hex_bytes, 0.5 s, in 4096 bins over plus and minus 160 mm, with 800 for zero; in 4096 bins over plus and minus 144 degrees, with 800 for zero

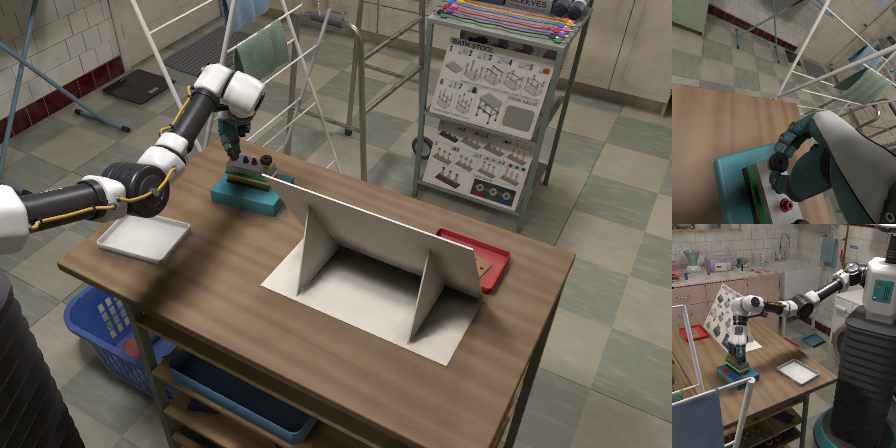R -247 864 1279, 0 100 -1, -41 0 91, 24, tips 15 26 124, 24 65 125, 6 66 125, -10 40 66, -21 39 59. Base. Camera 993, 0 65 76, 100 1 0

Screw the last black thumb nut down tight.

8077FC8007FE7FCA4BF3680D8B97D88037A67E37FA7A77E38018037C380780D7C1800800800
